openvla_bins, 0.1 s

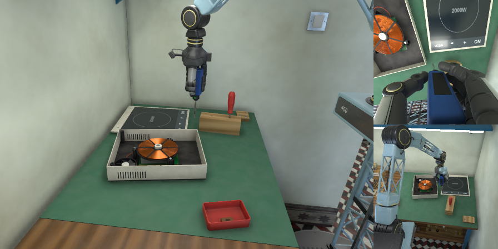R 29 -148 1073, -1 87 50, 21 -49 85, 36, tips 0 -28 175, 30 14 173, 0 31 178, -30 30 178. Base. Camera 557, 4 -90 -43

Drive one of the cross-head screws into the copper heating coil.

114 137 114 128 128 128 36 128 128 128 128 128 128 128 128 128 128 128 128 128 128 128
